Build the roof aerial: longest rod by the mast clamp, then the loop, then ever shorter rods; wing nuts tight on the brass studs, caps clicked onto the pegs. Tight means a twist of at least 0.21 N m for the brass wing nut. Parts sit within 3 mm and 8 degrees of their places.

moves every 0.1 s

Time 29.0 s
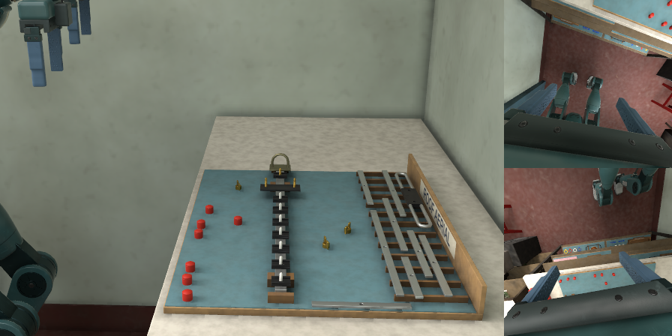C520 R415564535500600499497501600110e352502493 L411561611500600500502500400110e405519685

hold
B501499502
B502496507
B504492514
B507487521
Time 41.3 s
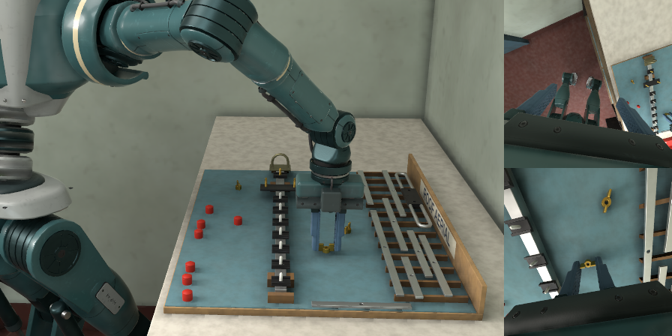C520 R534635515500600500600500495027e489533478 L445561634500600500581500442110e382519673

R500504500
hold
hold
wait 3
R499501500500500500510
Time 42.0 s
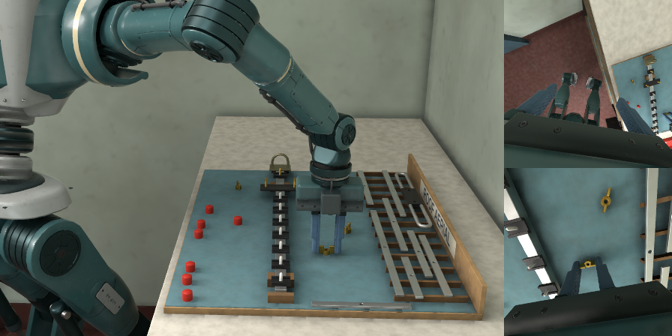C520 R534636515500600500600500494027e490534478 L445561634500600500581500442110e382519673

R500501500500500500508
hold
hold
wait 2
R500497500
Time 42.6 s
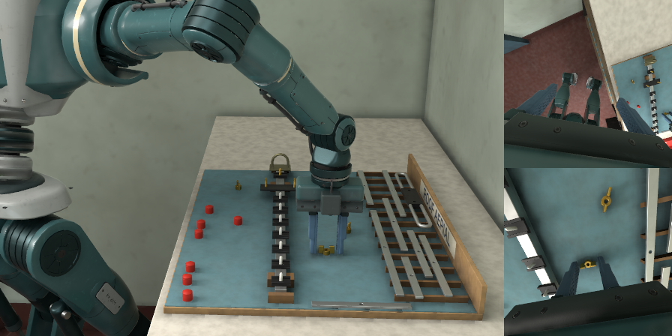C520 R534636515500600500600500494035e490534478 L445561634500600500581500442110e382519673

R500494500
R504488498
R509484496
R519482492
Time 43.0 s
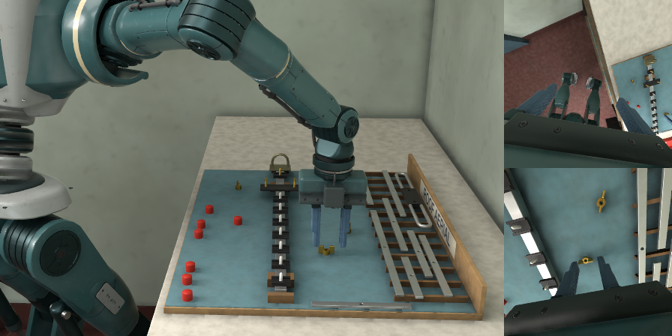C520 R535632514500600500600500494035e488533477 L445561634500600500581500442110e382519673

R529484488500500500483
R537489484
R541495482
R536500483e516515509
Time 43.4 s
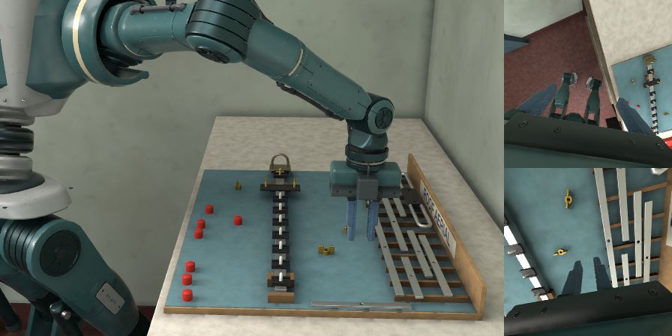C520 R547627509500600500600500494022e492535479 L445561634500600500581500442110e382519673

R529503487
R518504492
R510503495
hold
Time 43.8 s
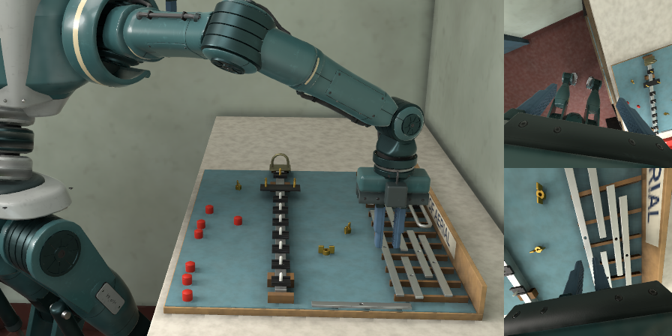C520 R557628504499600501600501494018e496539482 L445561634500600500581500442110e382520673

hold
R500500500
hold
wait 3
R500502500
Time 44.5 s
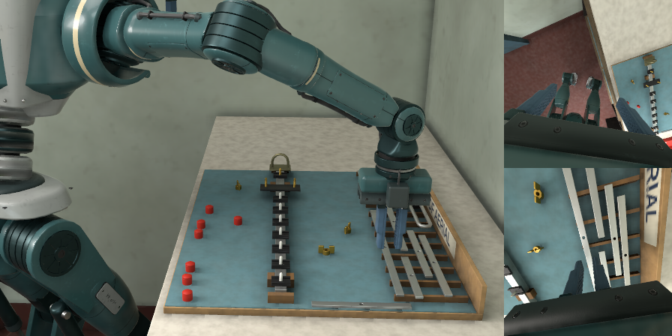C520 R558628504500600500600500494018e496539482 L445561634500600500581500442110e382520673

R500505500
R501509501500501500500
R501511502
R501512502
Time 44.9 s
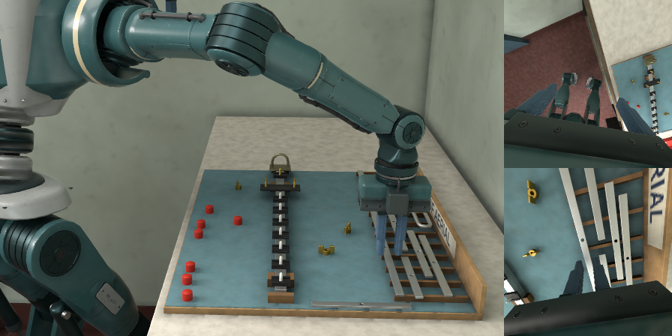C520 R558632504500600500600500493018e497539483 L445561634500600500581500442110e382520673

R500512501
R500509500
R500505500
R500502500
